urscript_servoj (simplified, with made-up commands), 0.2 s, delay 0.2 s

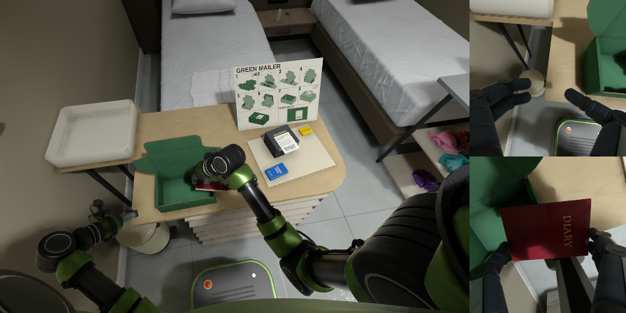R joints -28 1 114 25 -82 134, 450 12 124, 10 -3 -99, -26 -97 0, 120, tips 0 -68 146, 12 68 147, -12 69 147. L joints 46 -20 125 53 -103 43, 398 347 125, 64 7 -76, 4 -100 -6, 46, tips 0 33 130, 12 -31 130, -12 -31 131. Torso joints 693. Base. Head -10 58. Camera 100 -11 864, 52 -9 -85, -17 -98 0
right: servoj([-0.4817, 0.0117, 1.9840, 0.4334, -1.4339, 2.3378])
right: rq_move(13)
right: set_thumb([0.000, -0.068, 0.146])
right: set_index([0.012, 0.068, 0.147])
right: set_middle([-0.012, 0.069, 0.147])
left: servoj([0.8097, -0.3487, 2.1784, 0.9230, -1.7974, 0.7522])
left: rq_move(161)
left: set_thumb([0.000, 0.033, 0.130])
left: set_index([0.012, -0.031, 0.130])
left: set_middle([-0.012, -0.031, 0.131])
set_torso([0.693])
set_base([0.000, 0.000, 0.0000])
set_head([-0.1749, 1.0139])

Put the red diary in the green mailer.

right: servoj([-0.6324, 0.2197, 1.6926, 0.4970, -1.3972, 2.1933])
right: rq_move(43)
right: set_thumb([0.000, -0.044, 0.150])
right: set_index([0.012, 0.048, 0.151])
right: set_middle([-0.012, 0.047, 0.151])
left: servoj([0.8116, -0.3501, 2.1797, 0.9243, -1.7986, 0.7505])
set_base([0.000, 0.000, -0.0001])
set_head([-0.1725, 1.0136])
